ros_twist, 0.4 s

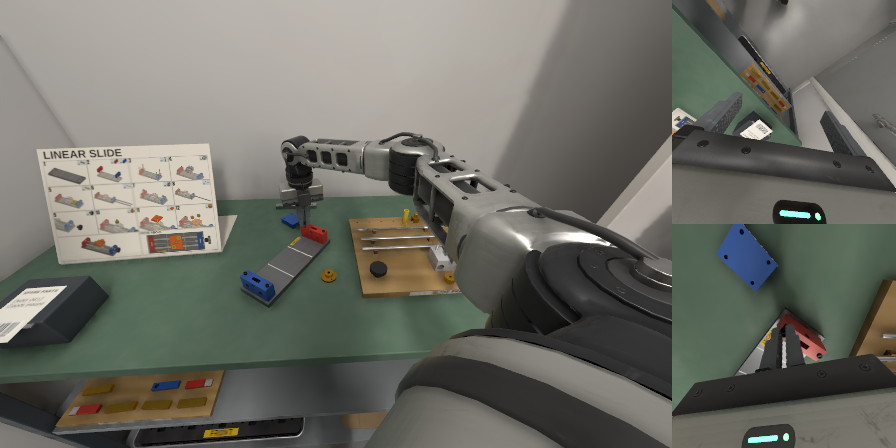R 566 -360 63, 0 0 -100, -40 -92 0, 7. L 420 262 301, 0 0 -100, 0 100 0, 110. Base. Head -43 36. Camera 104 -60 446, 59 -55 -59, -68 -73 0

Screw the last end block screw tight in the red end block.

right_twist: {linear: {x: 0.000, y: 0.000, z: 0.000}, angular: {x: 0.00, y: 0.00, z: -2.08}}
right_gripper: {position: 0.000}
left_twist: {linear: {x: 0.000, y: 0.000, z: 0.000}, angular: {x: 0.00, y: 0.00, z: 0.00}}
left_gripper: {position: 0.110}
cmd_vel: {linear: {x: 0.000, y: 0.000}, angular: {z: 0.000}}
head: {pan: 0.00, tilt: 0.00}
